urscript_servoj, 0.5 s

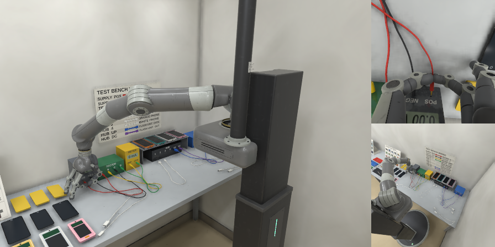R joints -58 85 -43 56 -108 -62 117, 625 433 29, 5 1 -100, -8 100 1, 0, tips 0 -11 158, 30 95 176, 0 8 161, -30 94 176. Torso joints 877. Base. Camera -559 854 721, 71 -64 -30, -67 -74 1
servoj([-1.0046, 1.4910, -0.7548, 0.9746, -1.8827, -1.0879, 2.0378])
rq_move(255)
set_thumb([0.000, -0.011, 0.158])
set_index([0.030, 0.095, 0.176])
set_middle([0.000, 0.008, 0.161])
set_ring([-0.030, 0.094, 0.176])
set_torso([0.877])
set_base([0.000, 0.000, 0.0000])

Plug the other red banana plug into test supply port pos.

servoj([-0.9854, 1.5107, -0.7571, 0.9310, -1.8853, -1.1022, 2.0574])
set_thumb([0.000, -0.004, 0.154])
set_index([0.030, 0.094, 0.176])
set_middle([0.000, -0.005, 0.153])
set_base([0.000, 0.000, -0.0004])
